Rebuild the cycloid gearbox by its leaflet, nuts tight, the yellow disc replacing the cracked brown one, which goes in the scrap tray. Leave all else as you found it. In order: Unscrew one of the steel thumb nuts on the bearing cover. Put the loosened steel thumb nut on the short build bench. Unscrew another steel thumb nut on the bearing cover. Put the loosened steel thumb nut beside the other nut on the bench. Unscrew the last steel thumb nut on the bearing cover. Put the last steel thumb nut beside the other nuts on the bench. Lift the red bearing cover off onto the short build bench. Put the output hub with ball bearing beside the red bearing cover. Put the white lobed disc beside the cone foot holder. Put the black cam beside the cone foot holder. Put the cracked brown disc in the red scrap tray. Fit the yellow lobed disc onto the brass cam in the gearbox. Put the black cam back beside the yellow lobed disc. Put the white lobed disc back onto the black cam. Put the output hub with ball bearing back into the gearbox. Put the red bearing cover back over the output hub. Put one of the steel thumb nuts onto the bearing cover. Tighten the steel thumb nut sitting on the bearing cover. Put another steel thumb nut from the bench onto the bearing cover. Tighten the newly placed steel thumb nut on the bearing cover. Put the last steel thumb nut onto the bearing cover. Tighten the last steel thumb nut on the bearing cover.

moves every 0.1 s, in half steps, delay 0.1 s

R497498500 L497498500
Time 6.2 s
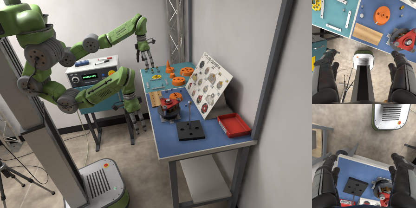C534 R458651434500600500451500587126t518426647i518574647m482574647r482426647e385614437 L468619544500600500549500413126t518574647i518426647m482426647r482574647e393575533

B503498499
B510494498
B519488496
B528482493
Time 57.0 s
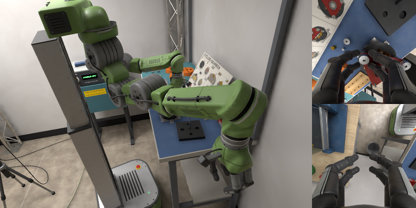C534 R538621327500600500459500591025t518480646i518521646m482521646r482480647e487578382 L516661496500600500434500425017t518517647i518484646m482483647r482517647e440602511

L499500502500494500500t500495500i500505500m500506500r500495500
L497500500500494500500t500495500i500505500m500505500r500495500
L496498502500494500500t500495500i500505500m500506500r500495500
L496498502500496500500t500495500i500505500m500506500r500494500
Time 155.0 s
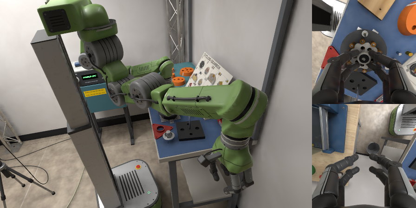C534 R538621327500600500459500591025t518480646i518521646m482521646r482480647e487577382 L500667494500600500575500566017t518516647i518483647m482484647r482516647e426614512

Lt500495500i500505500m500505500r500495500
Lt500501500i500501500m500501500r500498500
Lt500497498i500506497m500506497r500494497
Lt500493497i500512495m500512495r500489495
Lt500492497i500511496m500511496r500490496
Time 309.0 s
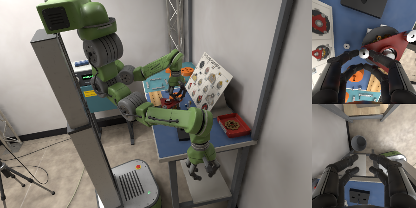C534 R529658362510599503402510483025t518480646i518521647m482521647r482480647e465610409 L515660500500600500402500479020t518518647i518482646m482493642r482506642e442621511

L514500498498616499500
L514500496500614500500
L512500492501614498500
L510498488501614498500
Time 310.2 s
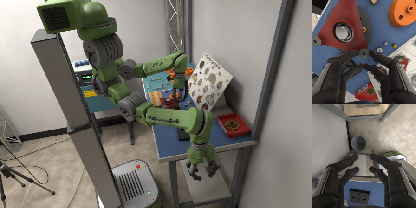C534 R529658362510599503402510483025t518480646i518521647m482521647r482480647e465610409 L520660493500600500568500573020t519518647i518482646m482493642r482506642e446612509

L481500495498614499500
L480500497500616500500
L480500499500608500500
L488500503500568500500
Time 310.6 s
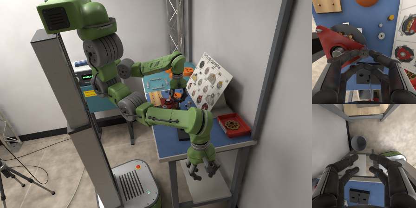C534 R529658362510599503402510483025t518480646i518521647m482521647r482480647e465610409 L516660491500600500600500498020t519518647i518482646m482493642r482506642e442610509

hold
L496500502500504500500
hold
hold
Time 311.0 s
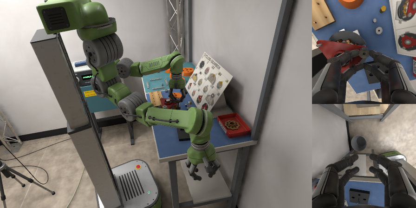C534 R529658362510599503402510483025t518480646i518521647m482521647r482480647e465610409 L515661492500600500597500478020t519518647i518482646m482493642r482506642e441609509

L499500502500496500500t500491497i500512496m500503499r500498499
L499500502500494500500t500497499i500504499m500501500r500499500
L499500502500494500500t500501500i500499500m500499500r500501500
L499500502500488500500t500501500i500499500m500499500r500501500
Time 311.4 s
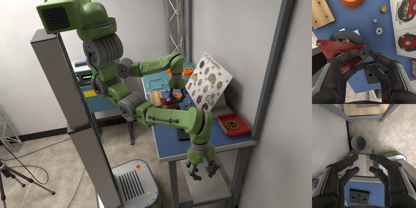C534 R529658362510599503402510483025t518480646i518521647m482521647r482480647e465610409 L515661492500600500598500481022t518519647i518481647m482493643r482507643e441609509

L504500508500448500500t500502500i500498500m500498500r500502500
L507498513498406499500t500502500i500498500m500497500r500503500
L507498516498386499500t500502500i500498500m500497500r500503500
L502498517500382500500i500499500m500495501r500505501
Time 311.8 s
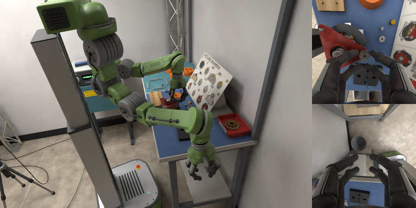C534 R529658362510599503402510483025t518480646i518521647m482521647r482480647e465610409 L517661493500600500596500527026t518521647i518479647m482490643r482509643e442611509

L496498515500382500500t500500499m500492503r500508503
L491498511500380500500m500492503r500509503
L492498507500382500500m500493502r500508502
L495498503500382500500m500495501r500505501
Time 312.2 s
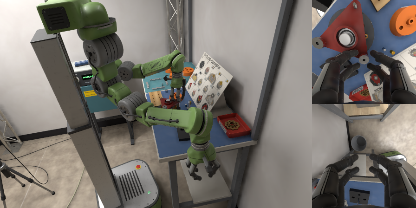C534 R529658362510599503402510483025t518480646i518521647m482521647r482480647e465610409 L516661496500600500541500591027t518522646i518479647m482482645r482517645e442614510

L499498502500380500500t500500501m500497501r500503501
L499500502500380500500
L497500500500382500500
L496498502500382500500r500501500
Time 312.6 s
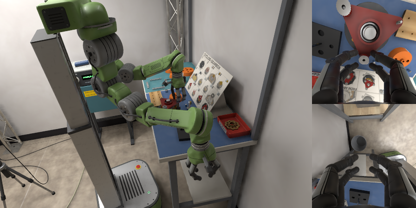C534 R529658362510599503402510483025t518480646i518521647m482521647r482480647e465610409 L516661496500600500456500590027t518522647i518479647m482479646r482521646e443618510

L497498500500382500500
L497500500500380500500
L497498500500382500500
L497498503500382500500
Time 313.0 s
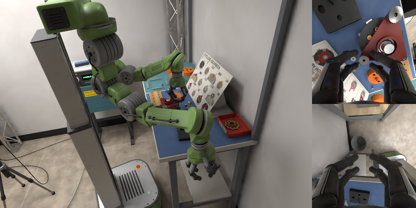C534 R529658362510599503402510483025t518480646i518521647m482521647r482480647e465610409 L516661496500600500401500513027t518521647i518479647m482479647r482522646e444621510

L497500503498382499500
L497498500498388499500
L497498500500430500500
L497498500500474500500
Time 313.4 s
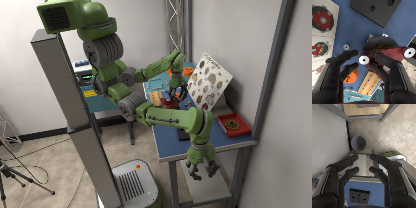C534 R529658362510599503402510483025t518480646i518521647m482521647r482480647e465610409 L516661496500600500418500443027t518521647i518479647m482479647r482522646e445624510

hold
hold
L499498502501504498500t500496500i500503500m500503500r500498500
L499498502501506498500t500494500i500505500m500505500r500496500
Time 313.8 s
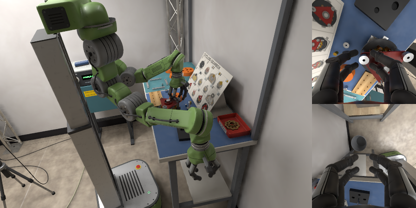C534 R529658362510599503402510483025t518480646i518521647m482521647r482480647e465610409 L516661496500600500419500442027t518521647i518479647m482479647r482522646e445624510

L497498500500506500500t500494500i500505500r500496500
L497498500500506500500t500494500i500505500m500505500r500496500
L496500502500506500500t500494500i500505500m500505500r500496500
Lt500494500i500505500m500505500r500496500
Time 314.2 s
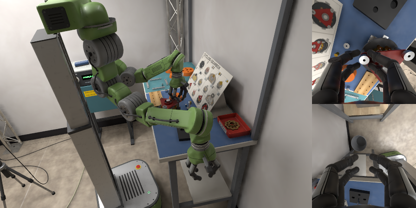C534 R529658362510599503402510483025t518480646i518521647m482521647r482480647e465610409 L516661496500600500416500446011t518513647i518485647m482485647r482517646e445624510

L497498500500504500500t500494500i500505500m500505500r500496500
L497498500500506500500t500494500i500505500m500505500r500495500
L497498500500506500500t500495499i500505500m500505500
L497500503500506500500i500505500m500505500r500495500
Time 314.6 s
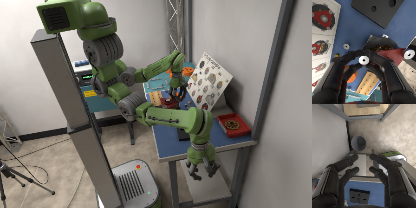C534 R529658362510599503402510483025t518480646i518521647m482521647r482480647e465610409 L516661496500600500414500449000t519506647i518491647m482490647r482512646e445624510

L497500503500506500500i500505500m500505500r500495500
L496498502500512500500r500495500
L497498500500548500500r500495500
L497500500500590500500t500496498i500506497m500505497r500496498
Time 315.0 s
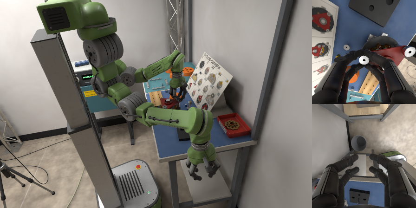C534 R529658362510599503402510483025t518480646i518521647m482521647r482480647e465610409 L516661496500600500407500464000t519506647i518492648m482493647r482508647e445623510

L496500502500610500500t500492497i500512495m500510495r500491496
L496498502500612500500t500489495i500516492m500515493r500487493
L497498500500614500500
L497498500500614500500
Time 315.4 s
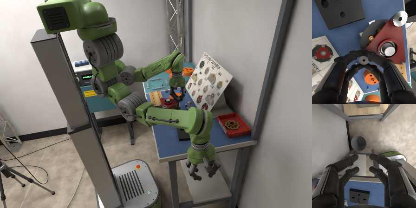C534 R529658362510599503402510483025t518480646i518521647m482521647r482480647e465610409 L516661496500600500406500534000t519504646i518493647m482495646r482507646e444622510

L496498502500614500500
L496498502500614500500
L499498502500614500500
L497498500500614500500
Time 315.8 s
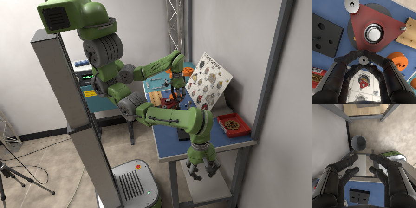C534 R529658362510599503402510483025t518480646i518521647m482521647r482480647e465610409 L516661496500600500463500593000t519504646i518493647m482495646r482507646e443619510

L496498502500614500500
L497498503500614500500
L497498503500614500500
L496498502500614500500
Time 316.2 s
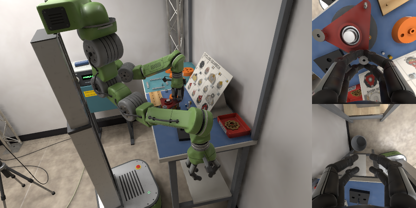C534 R529658362510599503402510483025t518480646i518521647m482521647r482480647e465610409 L516661496500600500544500590000t519504646i518493647m482495646r482507646e443617510

L497498503500614500500
L499498502500612500500
L497498503500614500500
L497498503498614499500
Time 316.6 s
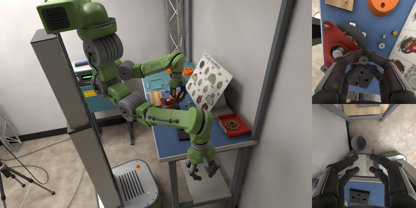C534 R529658362510599503402510483025t518480646i518521647m482521647r482480647e465610409 L516661496499600500598500517000t519504646i518493647m482496646r482507646e442613510

L499500502498614499500
L499498502500614500500
L499498502501614498500
L497500500500614500500
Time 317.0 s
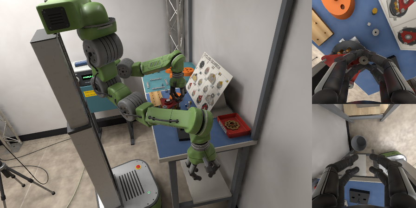C534 R529658362510599503402510483025t518480646i518521647m482521647r482480647e465610409 L516661496500600500579500438000t519504646i518493647m482496646r482507646e441609510

L497498500500614500500
L499498502498614499500
L499500502498612499500
L497500500500614500500
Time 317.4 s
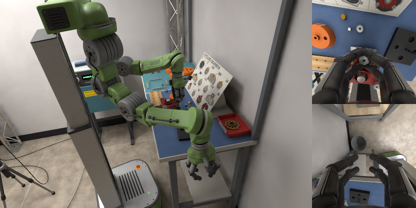C534 R529658362510599503402510483025t518480646i518521647m482521647r482480647e465610409 L516661496500600500507500400000t519504646i518493647m482496646r482507646e441606511

L497498500500614500500
L497498500500606500500
L497498500500568500500
hold
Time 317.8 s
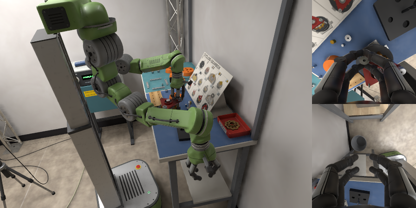C534 R529658362510600503402510483025t518480646i518521647m482521647r482480647e465610409 L516661496500600500443500418000t519504646i518493647m482496646r482507646e441603510

Lt499492496i500514493m500511494r500489495
Lt499494497i500512495m500509496r500491496
hold
Lt499498498i500507496m500504497r500495497
L497498500498488499500t500505499i500499498m500496499r500502499
L497500500498450499500t500510500i500493499m500490500r500507500
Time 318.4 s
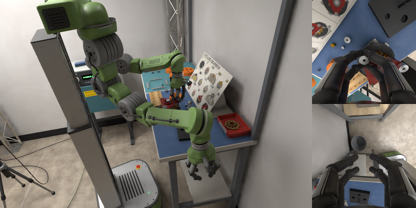C534 R529658362510599503402510483025t518480646i518521647m482521647r482480647e465610409 L516661496500600500441500420000t519505646i518493647m482495646r482507646e440603511

L499498502500408500500i500492500r500507501
L497498503500388500500i500493501m500492501r500506501
L499498502500386500500
L497500500500384500500i500499500m500499500
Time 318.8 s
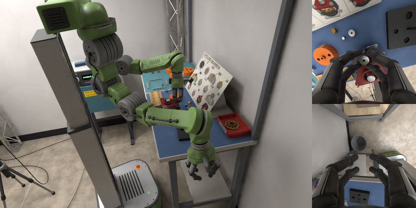C534 R529658362510599503402510483025t518480646i518521647m482521647r482480647e465610409 L516661496500600500492500400012t519514646i518486646m482486646r482514646e441606511

L497498500500384500500
L496500502500384500500
L497498500500384500500
L497498500500384500500
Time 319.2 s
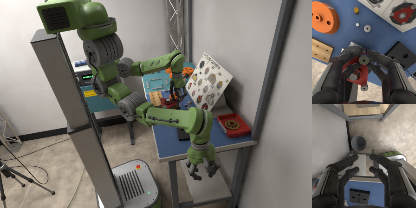C534 R529658362510599503402510483025t518480646i518521647m482521647r482480647e465610409 L516661496500600500569500428013t519515646i518485647m482485647r482515647e441610510

L499498502500386500500
L499500502500384500500
L497500500500384500500
L496500502500384500500
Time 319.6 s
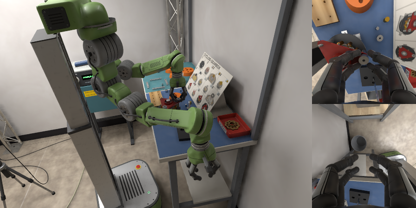C534 R529658362510599503402510483025t518480646i518521647m482521647r482480647e465610409 L516661496500600500600500505013t519515646i518485647m482485647r482515647e442613510

L497498500500386500500
L497498500500384500500
L497498500500384500500
L497498503500384500500
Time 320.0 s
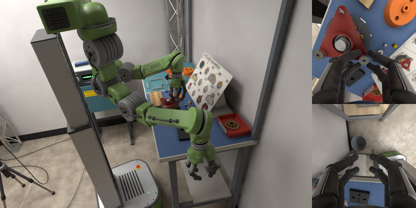C534 R529658362510599503402510483025t518480646i518521647m482521647r482480647e465610409 L516661496500600500553500585013t519515646i518485647m482485647r482515647e442617510

L499498502500384500500
L497500500500386500500
L497500500500386500500
L497500500500384500500
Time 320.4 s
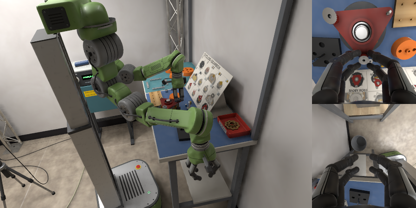C534 R529658362510599503402510483025t518480646i518521647m482521647r482480647e465610409 L516661496500600500482500598013t519515646i518485647m482485647r482515647e443620510

L499498502498384499500
L496498502498384499500
L496498502500384500500
L499498502500386500500
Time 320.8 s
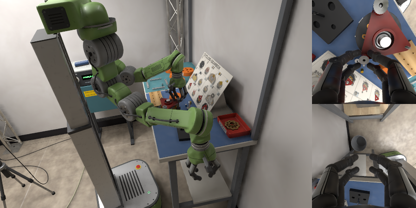C534 R529658362510599503402510483025t518480646i518521647m482521647r482480647e465610409 L516661496500600500409500541013t519515646i518485647m482485647r482515647e444623510

L497498500500386500500
L497498500500386500500
L497500500500392500500
L497500500500432500500
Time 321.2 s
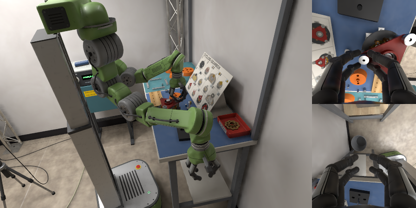C534 R529658362510599503402510483025t518480646i518521647m482521647r482480647e465610409 L516661496500600500408500460013t519515646i518485647m482485647r482515647e445625510

Le493486502
L496498502498496499500
L496498502
hold
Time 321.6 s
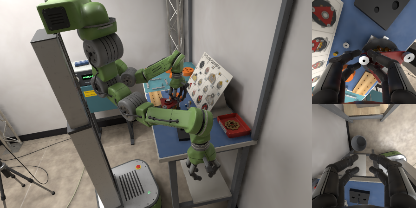C534 R529658362510599503402510483025t518480646i518521647m482521647r482480647e465610409 L516661496500600500419500442013t519515646i518485647m482485647r482515647e445625510

Lt500498500i500503500m500503500r500497500
L499498502500504500500t500496500i500505500m500505500r500495500
L499498502500506500500t500496500
L497498500500506500500t500496500i500505500m500505500r500495500
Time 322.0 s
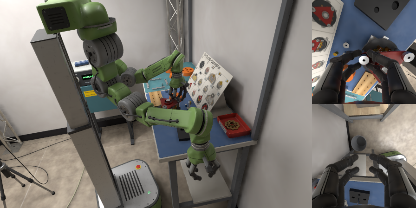C534 R529658362510599503402510483025t518480646i518521647m482521647r482480647e465610409 L516661496500600500418500443008t519512646i518488647m482488647r482512647e445625510

L497498500501504498500t500496500i500505500m500505500r500495500
L497498500501504498500t500496500i500505500m500505500r500495500
L497498500500506500500t500496500i500505500m500505500r500495500
L496498502500506500500t500499499i500503498m500503498r500497498
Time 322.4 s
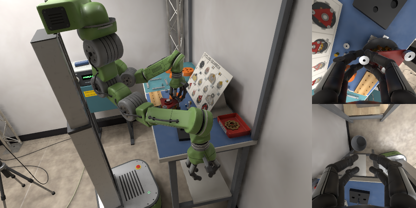C534 R529658362510599503402510483025t518480646i518521647m482521647r482480647e465610409 L516661496500600500416500446000t519508647i518493647m482492647r482508647e445625510

L496498502500512500500t500496498i500508496m500508496r500492496
L497500500500550500500t500492497i500512495m500512495r500488495
L497498500500590500500i500511496m500511496r500489496
L496498502500610500500i500511495
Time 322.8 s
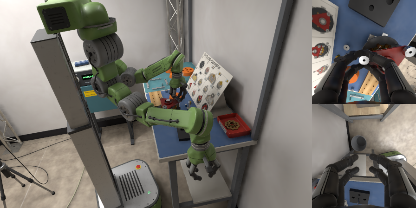C534 R529658362510600503402510483025t518480646i518521647m482521647r482480647e465610409 L516661496500600500408500461000t519506646i518494646m482494646r482507646e445624510

L497498500500614500500t499493496i500513494m500512494r500487494
L497500500500616500500t499492496i500515493m500513494r500486493
L499500502500616500500m500514493r500485493
L499498502500616500500
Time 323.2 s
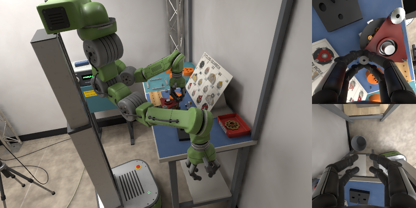C534 R529658362510599503402510483025t518480646i518521647m482521647r482480647e465610409 L516661496500600500414500551000t519505646i518494647m482495646r482506647e444622510

L496498502500614500500
L496498502500614500500
L499500502500614500500
L499498502500614500500
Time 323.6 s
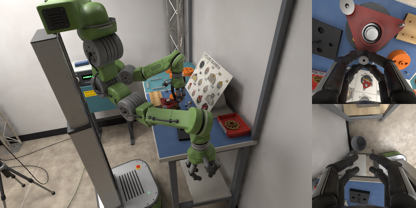C534 R529658362510599503402510483025t518480646i518521647m482521647r482480647e465610409 L516661496500600500470500595000t519505646i518494647m482495646r482506647e443620510

L496498502500614500500
L497498500500614500500
L499498502500614500500t500493497
L497498503500614500500
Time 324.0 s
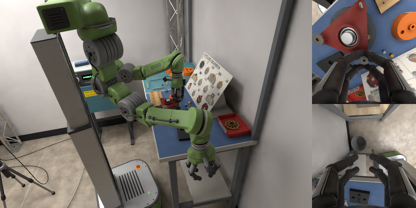C534 R529658362510599503402510483025t518480646i518521647m482521647r482480647e465610409 L516661496500600500560500580000t519504645i518496646m482497645r482504646e443616510

L496498502498614499500
L497498500498616499500
L499498502500614500500
L499498502501614498500
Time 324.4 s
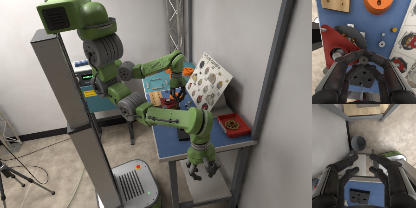C534 R529658362510599503402510483025t518480646i518521647m482521647r482480647e465610409 L516661496499600500600501508000t519504646i518496646m482497645r482504646e442613510

L499498502501614498500
L497498500500616500500
L499498502500614500500i500514493
L499498502498614499500
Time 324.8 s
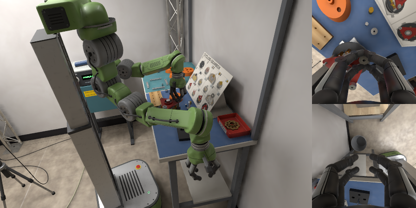C534 R529658362510599503402510483025t518480646i518521647m482521647r482480647e465610409 L516661496500600501579501439000t519503646i518495646m482497645r482505646e442611510

L497498500498614499500
L497498503500616500500
L499500502500616500500
L497500500500614500500
